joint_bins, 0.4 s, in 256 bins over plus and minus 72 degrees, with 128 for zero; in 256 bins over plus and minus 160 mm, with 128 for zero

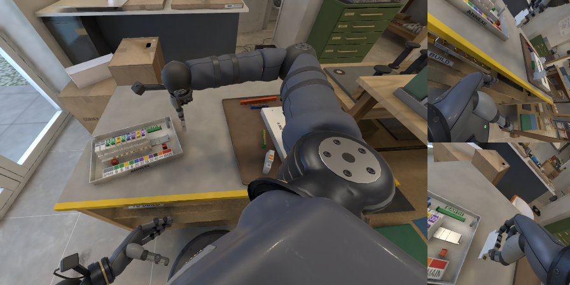R joints 89 58 -90 120 52 -92 93, 522 -267 139, 0 0 -100, 86 -51 0, 26, tips 15 18 124, 15 73 125, 7 45 63, -10 42 56, -22 42 51. L joints -20 19 -13 128 75 -76 35, 236 9 24, -60 -78 -18, -77 49 42, 96, tips 15 12 123, 21 -106 124, 4 -106 125, -13 -107 122, -28 -104 102. Torso joints 579. Base. Head -43 53. Camera 105 -51 542, 44 -41 -80, -68 -73 0

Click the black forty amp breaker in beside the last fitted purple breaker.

126 101 127 111 125 132 126 27 128 128 128 128 128 128 128 128 128 128 128 128 128 128 128 128 128 128 127 128 128 127 255 128 128 128 128 128 128 128 128 128 128 128 128 128 128 128 130 128 128 128 128 128
